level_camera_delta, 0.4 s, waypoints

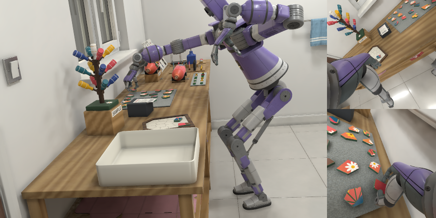R -264 532 2417, 7 100 7, -71 10 -70, 14, tips 18 25 108, 18 65 108, 6 44 67, -10 41 59. L 281 276 1767, 29 94 -15, 95 -30 -4, 96, tips 15 12 123, 21 -106 124, 4 -106 125, -12 -107 122. Base. Camera 560, -3 27 96, 99 11 0

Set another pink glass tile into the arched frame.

R539452450500531500486t500510495i501490495m500500496r500500498 L500500500 B500500500
